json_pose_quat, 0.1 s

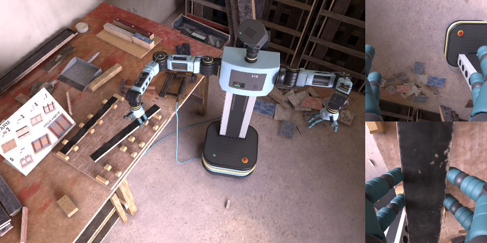R 377 -589 923, 0 0 -100, -52 -85 0, 43, tips 19 -30 130, 19 28 131, -19 27 130, -19 -31 131. L 309 421 1043, 0 0 -100, 0 -100 0, 112, tips 19 66 131, 19 -66 131, -19 -66 131, -19 66 131. Base. Camera 1373 -121 2382, -58 -12 -81, -19 98 -1
{"right": {"position": [0.377, -0.589, 0.923], "rotation": [0.001, -0.963, 0.271, 0.002], "gripper": 0.043, "thumb": [0.019, -0.030, 0.130], "index": [0.019, 0.028, 0.131], "middle": [-0.019, 0.027, 0.130], "ring": [-0.019, -0.031, 0.131]}, "left": {"position": [0.309, 0.421, 1.043], "rotation": [0.000, 1.000, 0.000, -0.001], "gripper": 0.112, "thumb": [0.019, 0.066, 0.131], "index": [0.019, -0.066, 0.131], "middle": [-0.019, -0.066, 0.131], "ring": [-0.019, 0.066, 0.131]}, "base": [0.000, 0.000, 0.000]}

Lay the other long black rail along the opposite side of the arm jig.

{"right": {"position": [0.431, -0.608, 0.923], "rotation": [-0.001, -0.981, 0.195, -0.002], "gripper": 0.028, "thumb": [0.019, 0.003, 0.117], "index": [0.019, -0.020, 0.102], "middle": [-0.019, -0.018, 0.104], "ring": [-0.019, 0.019, 0.103]}, "left": {"position": [0.310, 0.421, 1.043]}}
